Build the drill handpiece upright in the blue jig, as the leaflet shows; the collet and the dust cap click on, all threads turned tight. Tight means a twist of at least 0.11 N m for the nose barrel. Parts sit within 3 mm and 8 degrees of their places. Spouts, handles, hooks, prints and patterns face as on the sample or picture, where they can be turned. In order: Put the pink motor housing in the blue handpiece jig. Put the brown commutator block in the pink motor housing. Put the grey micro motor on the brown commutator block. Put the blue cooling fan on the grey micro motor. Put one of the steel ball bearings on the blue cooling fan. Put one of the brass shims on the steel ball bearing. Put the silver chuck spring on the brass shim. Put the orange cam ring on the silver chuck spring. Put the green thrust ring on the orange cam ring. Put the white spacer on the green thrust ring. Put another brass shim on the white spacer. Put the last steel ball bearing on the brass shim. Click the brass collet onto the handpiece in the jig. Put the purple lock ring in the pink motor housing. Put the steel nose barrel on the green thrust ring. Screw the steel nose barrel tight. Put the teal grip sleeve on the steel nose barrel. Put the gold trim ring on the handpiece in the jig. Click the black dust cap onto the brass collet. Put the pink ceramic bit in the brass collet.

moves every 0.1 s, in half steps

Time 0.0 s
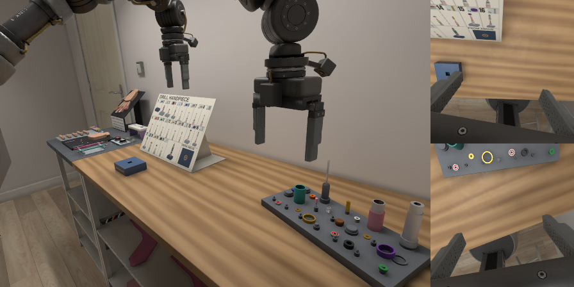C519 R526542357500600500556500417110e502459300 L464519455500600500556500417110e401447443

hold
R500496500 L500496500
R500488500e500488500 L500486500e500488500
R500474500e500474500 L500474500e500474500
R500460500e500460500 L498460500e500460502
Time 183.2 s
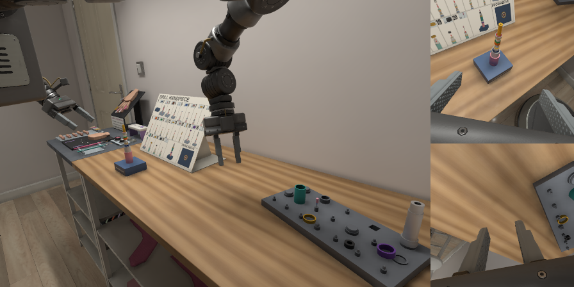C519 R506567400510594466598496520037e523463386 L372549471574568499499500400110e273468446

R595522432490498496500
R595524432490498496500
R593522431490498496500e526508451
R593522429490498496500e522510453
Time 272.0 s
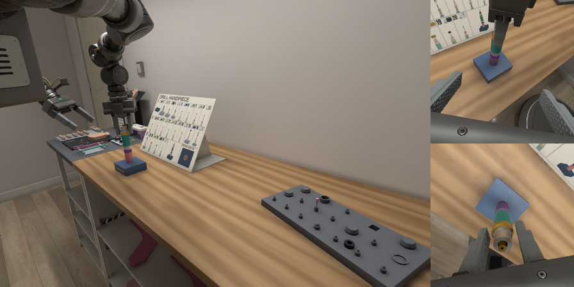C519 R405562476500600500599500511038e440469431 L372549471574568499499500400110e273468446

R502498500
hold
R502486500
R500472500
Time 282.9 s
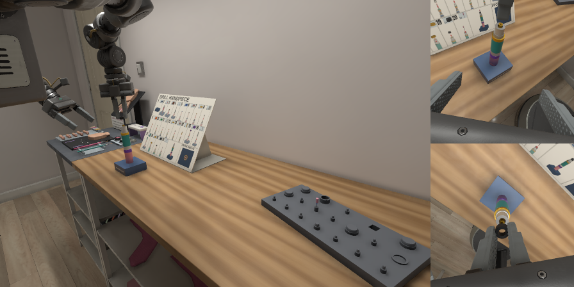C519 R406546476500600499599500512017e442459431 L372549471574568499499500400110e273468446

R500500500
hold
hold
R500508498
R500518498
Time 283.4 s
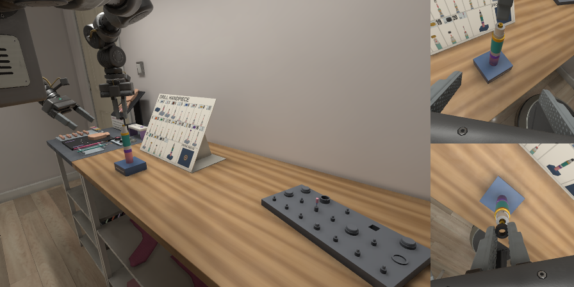C519 R405547476500600499599500512017e442459431 L372549471574568499499500400110e273468446

R500526498
R500526498
R500522498
R500516500
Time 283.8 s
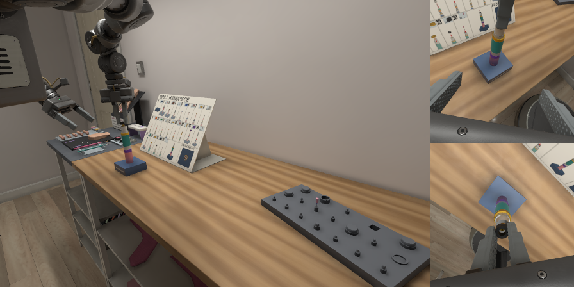C519 R405552475500600499599500512017e441462431 L372549471574568499499500400110e273468446

hold
R500502500
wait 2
R500504500
R500510500
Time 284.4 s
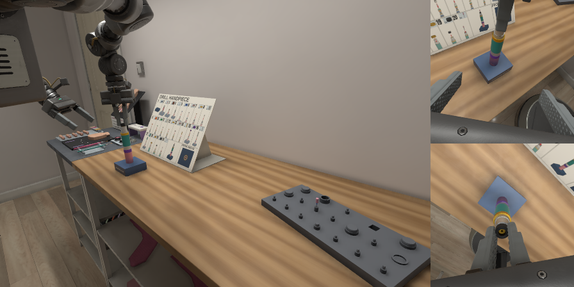C519 R405553476500600499599500512017e441463431 L372549471574568499499500400110e273468446

R500514498
R500522498
R502526498
R502528500
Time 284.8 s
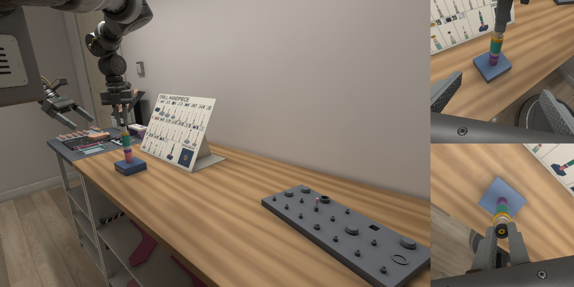C519 R405553476501600500599499512017e441464431 L372549470574568499499500400110e273468446

R500528500
hold
hold
hold
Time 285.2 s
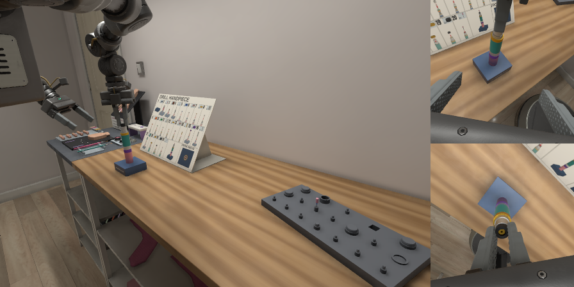C519 R405553476501600500599499511017e441464431 L372549470574568499499501400110e273468446

R502514498
R502502498
R500500498
R500500498498500500510
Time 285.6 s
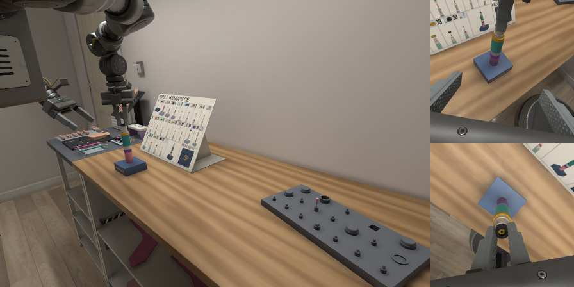C519 R405553476500600500599500512017e442464431 L372550471574568499499500400110e273468446

R500500496498500500508
hold
hold
R500498502
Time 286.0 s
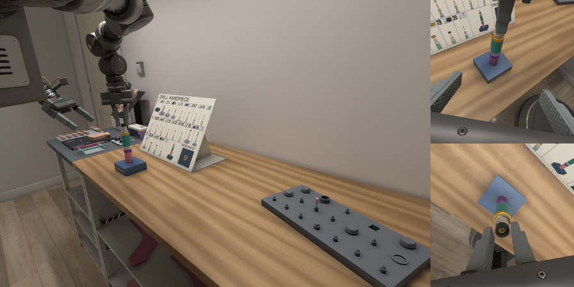C519 R405553475500600499599500512025e441464431 L372549471574568499499500400110e273468446

R500488502
R504478498
R521474487
R541478476e562472496
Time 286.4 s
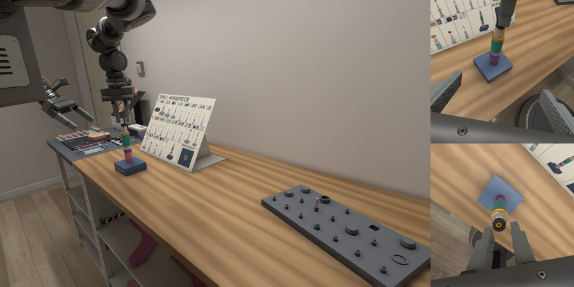C519 R408549474500600499599500512025e443461431 L372549471574568499499500400110e273468446

R570490461500502500500
R592502447
R602510442
R604512438500500500489
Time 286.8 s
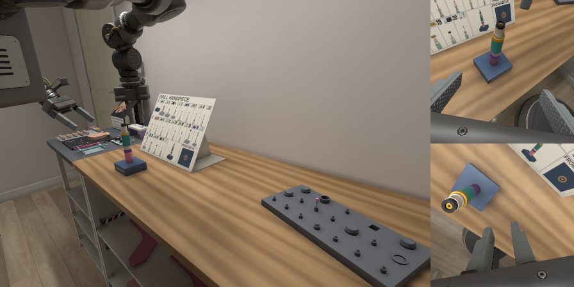C519 R425550464500600499599500511025e464459428 L372549471574568499499500400110e273468446

R602510438e618496462
R602510440500502500500e612494456
R602510440
R602512440
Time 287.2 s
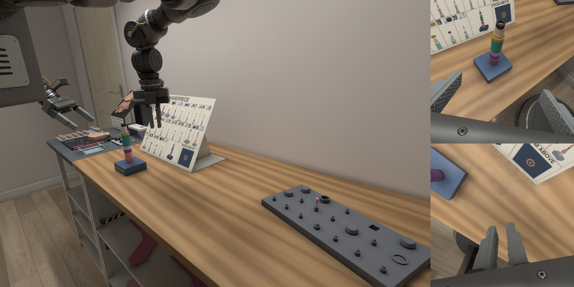C519 R445552452500600500600500510014e487458420 L372549471574568499499500400110e273468446

R604512440
R604510440
R602510440498502500500e587500431
R600510440e581498427
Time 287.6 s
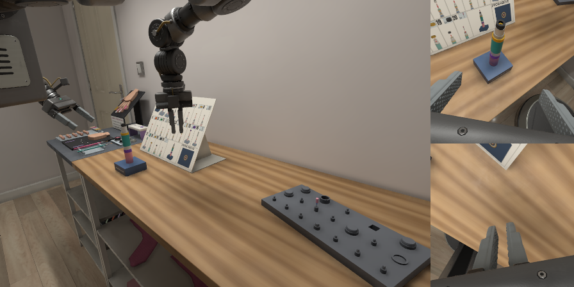C519 R466554440500600499600500509014e505460407 L372549471574568499499500400110e273468446

R602510440500502500500e579500419
R604510440e573504415
R604510440
R602510440
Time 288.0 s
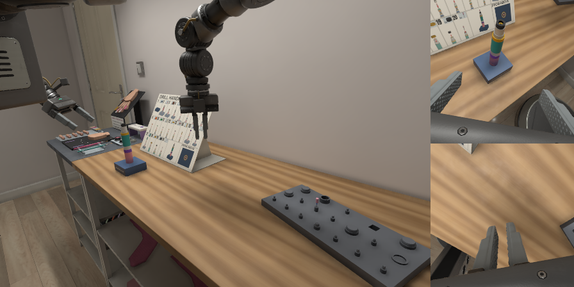C519 R486556428500600500600500509014e520460390 L372549471574568499499500400110e273468446

R602510440
R602510440500502500500
R602510440e542506408
R604510440
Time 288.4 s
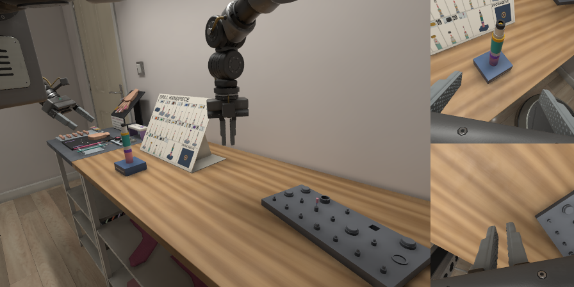C519 R506558416500600500600500508014e531462370 L372549471574568499499500400110e273468446

R604510440500502498500
R602512440
R602510440
R602510440
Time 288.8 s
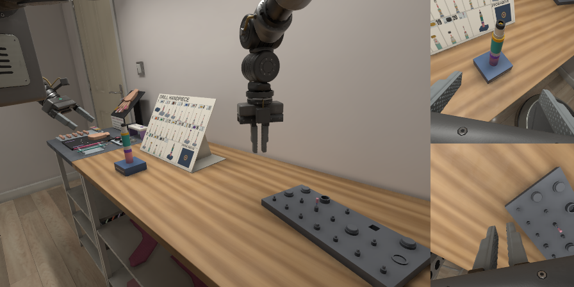C519 R526560404500600500600500507014e536465353 L372549471574568499499500400110e273468446

R602510440
R602512440
R600520442500502498500
R594534444
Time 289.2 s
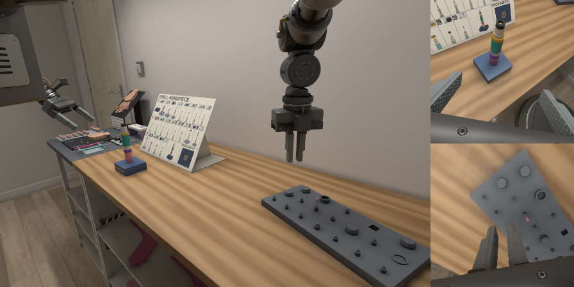C519 R546564392500600500600500506014e537468339 L372549471574568499499500400110e273468446

R580558453
R561576464
R537576481500500500500
R516564491
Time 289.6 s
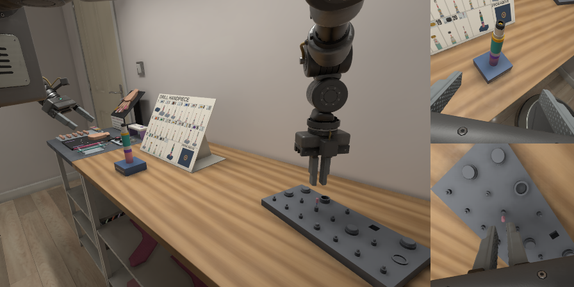C519 R557577386500600500600500506014e537471340 L372549471574568499499500400110e273468446

R504544498
R500526500
hold
hold
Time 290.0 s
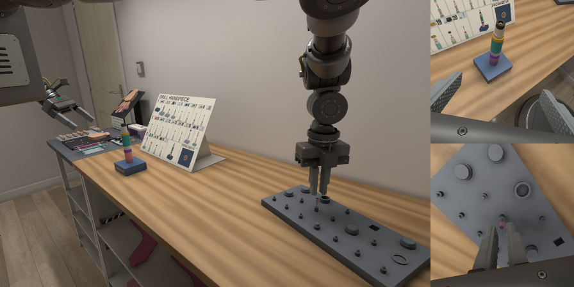C519 R557582386500600500600500506014e537473343 L372549471574568499499500400110e273468446

R500500500
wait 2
R500508500
R500516500
R500524500
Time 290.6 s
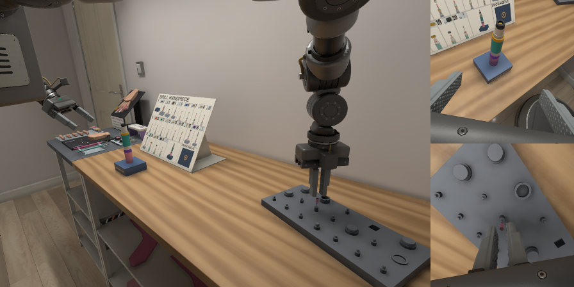C519 R557584386500600500600500506014e537474343 L372549471574568499499500400110e273468446

R500528500
R500524500
R500514500
R500504500
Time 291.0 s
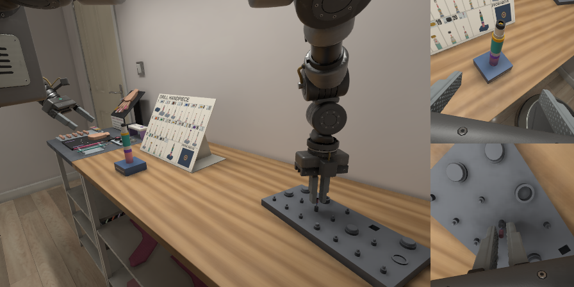C519 R558588386500600500600500506014e536476346 L372549471574568499499500400110e273468446

hold
hold
R498500500500500500486
hold
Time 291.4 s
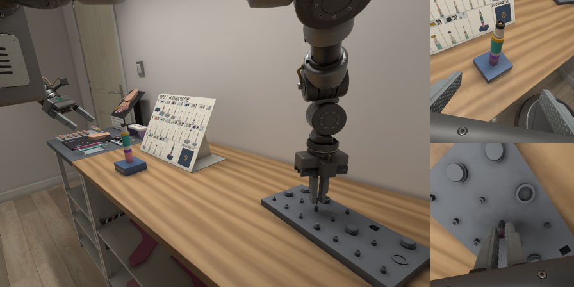C519 R557588386500600500600500506006e536476346 L372549471574568499499500400110e273468446

hold
hold
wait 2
R500490500
R500478500
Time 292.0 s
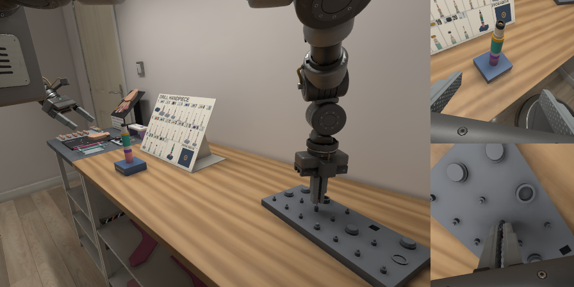C519 R557588386500600500600500506005e536476346 L372549471574568499499500400110e273468446

R494462504
R482450511
R455448526
R428452541498500500500
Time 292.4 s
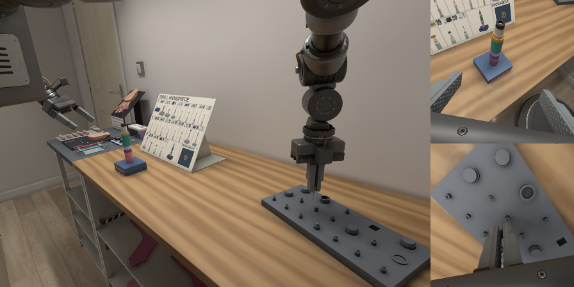C519 R554579388500600500600500506005e537473342 L372549471574568499499500400110e273468446

R410460553
R402466558
R400472558498498502500
R402474558
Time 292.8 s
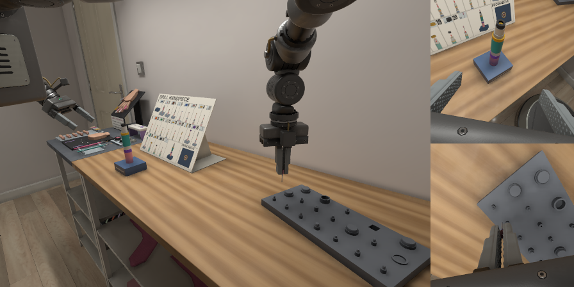C519 R535572399501600499600500507005e537471348 L372550471574568499499500400110e273468446

R400474558
R400476556e485488573 Le498500500
R400474558498498500500
R400474560
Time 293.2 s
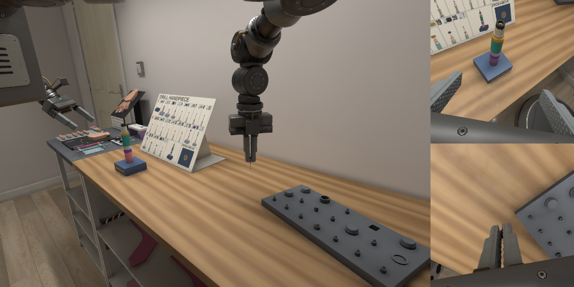C519 R516567411500600498600500507005e534469362 L372549471574568499499500400110e273468446

R402474558
R402476556
R402474556
R400474556498498500500e450484592 Le500500498
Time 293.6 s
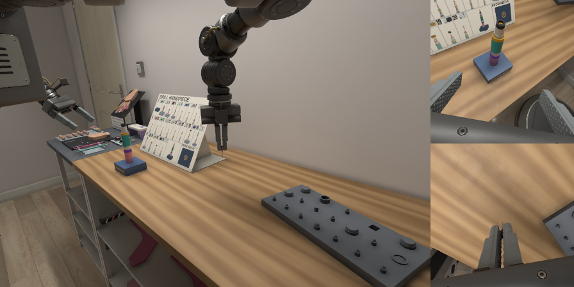C519 R496562422501600498600500508005e527468379 L372549471574568499499500400110e273468446

R398474558e442476596
R398474558e432466595
R402474558e429468587
R402472558498498502500
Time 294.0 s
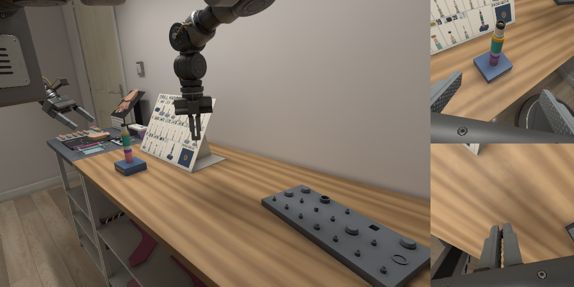C519 R477557434501600497600499509005e515462397 L372549471574568499499500400110e273468446

R402474556
R402474556e413468573
R400474558e407462569
R400472560
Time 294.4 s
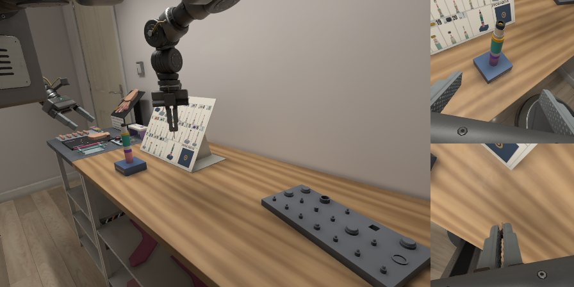C519 R457552445500600496600500510005e498457412 L372549471574568499499500400110e273468446

R400474558500498500500
R400474558
R402474556
R402474556498500500500
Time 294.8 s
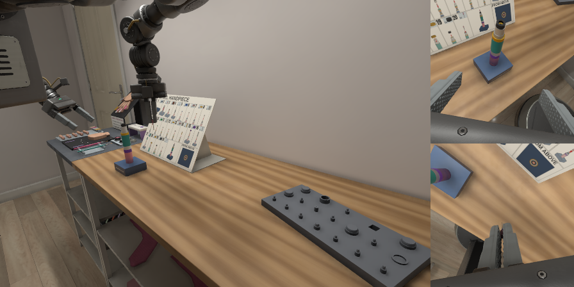C519 R438547457501600495599500510005e479455423 L372549471574568499499500400110e273468446

R400474558e385486536
R400474556e375480529
R404474556500498500500e373474519
R408478553e371488513
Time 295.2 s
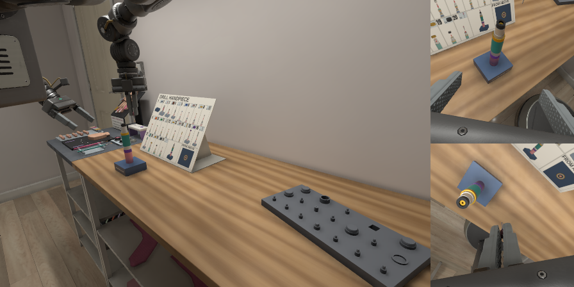C519 R418542468501600493599500511005e455451429 L372550471574568499499500400110e273468446

R424488545
R445500532
R469510519
R488512510
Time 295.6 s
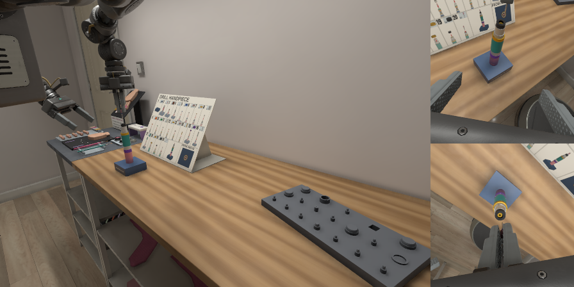C519 R406541476501600494599500511005e437453430 L372550471574568499499500400110e273468446

hold
R500504500
hold
hold
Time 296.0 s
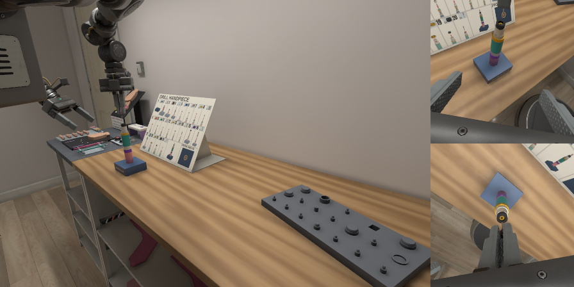C519 R405542476500600494599500511005e437454430 L372549471574568499499500400110e273468446

hold
hold
hold
R502508500498500498500
R500516500
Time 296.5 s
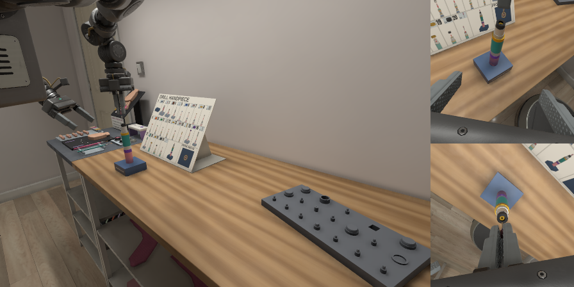C519 R405542476501600494599500511005e436455430 L372549471574568499499500400110e273468446

R500520500
R500518500
R502516500
R502514500
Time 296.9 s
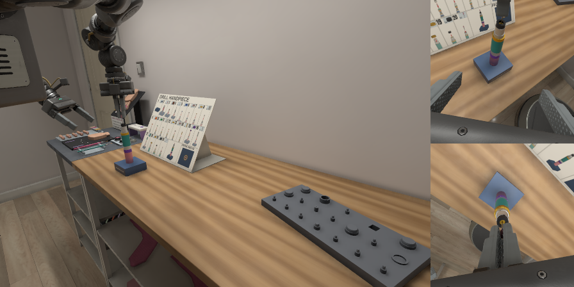C519 R405546476501600493599499511005e435457430 L372549471574568499499500400110e273468446

R500508500
hold
hold
hold
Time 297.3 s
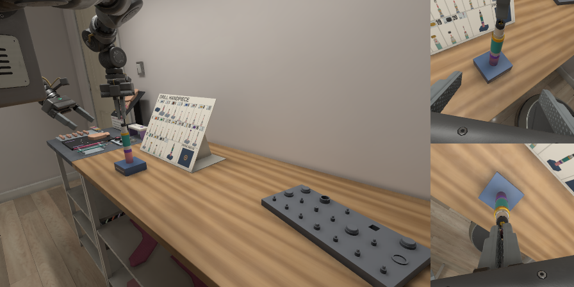C519 R405547476502600493599499511005e435458430 L372549471574568499499500400110e273468446

hold
R502506500
R500512500
R500516500
R500518500
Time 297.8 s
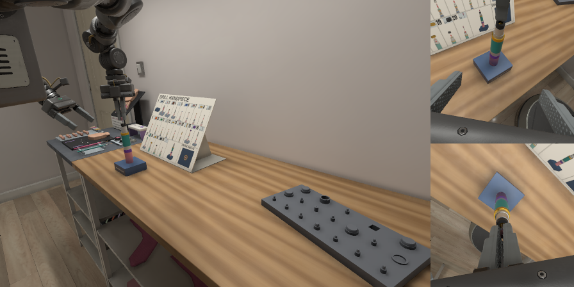C519 R405548476501600493599499511005e434459430 L372549470574568499499500400110e273468446

R500520500
R500518500
hold
hold
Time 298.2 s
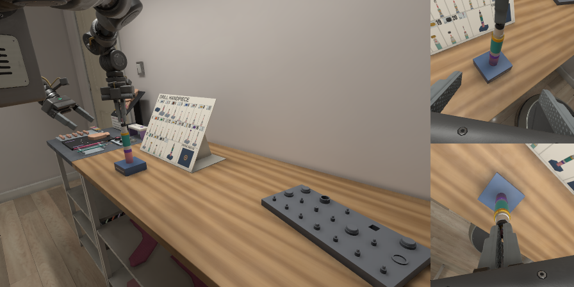C519 R405550476501600493599499511005e434460430 L372549470574568499499500400110e273468446

R500506500
R500502500
R500500500
R500500500500500500510
R500500498500500500507
